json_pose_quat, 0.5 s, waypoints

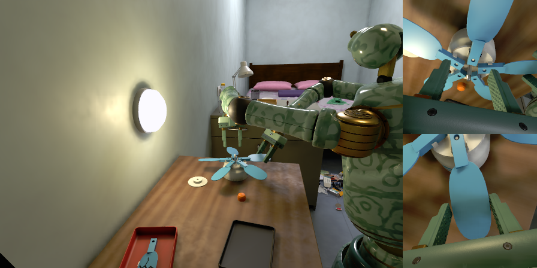R 489 86 849, 23 51 -83, 91 -42 -1, 55. L 583 172 910, -26 23 -94, -65 -76 0, 55. Base. Camera -99 898 1317, 73 -59 -34, -64 -76 -5
{"right": {"position": [0.489, 0.086, 0.849], "rotation": [0.162, -0.807, -0.513, -0.243], "gripper": 0.055}, "left": {"position": [0.583, 0.172, 0.910], "rotation": [0.063, -0.924, 0.340, 0.165], "gripper": 0.055}, "base": [0.000, 0.000, 0.000]}

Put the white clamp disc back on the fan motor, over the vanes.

{"right": {"position": [0.488, 0.086, 0.849]}, "left": {"position": [0.601, 0.264, 0.917], "rotation": [0.034, -0.952, 0.294, 0.078]}}
